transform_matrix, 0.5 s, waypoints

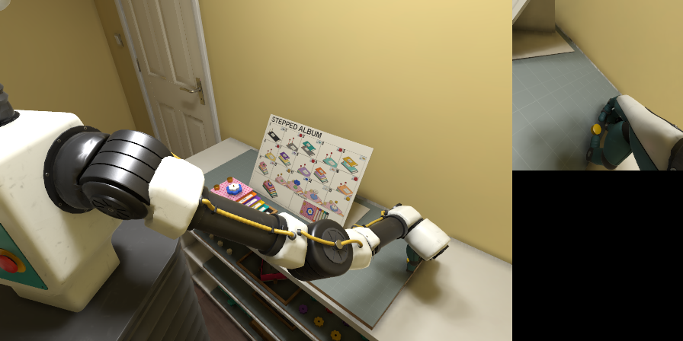R 402 -669 815, 0 0 -100, 97 -26 0, 16, tips 17 25 106, 17 68 107, 6 43 75, -10 40 67, -21 39 60. Base. Camera -269 -469 1558, 78 28 -56, 28 -96 -8
matrix: 0.257 0.966 -0.003 0.402 0.966 -0.257 0.002 -0.669 0.002 -0.003 -1.000 0.815; gripper: 0.016; thumb: 0.017 0.025 0.106; index: 0.017 0.068 0.107; middle: 0.006 0.043 0.075; ring: -0.010 0.040 0.067; little: -0.021 0.039 0.060
base: 0.000 0.000 0.000

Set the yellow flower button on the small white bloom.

matrix: 0.258 0.966 -0.002 0.401 0.966 -0.258 -0.003 -0.669 -0.003 -0.001 -1.000 0.810; gripper: 0.009; thumb: 0.018 0.030 0.106; index: 0.017 0.064 0.108; ring: -0.010 0.040 0.066
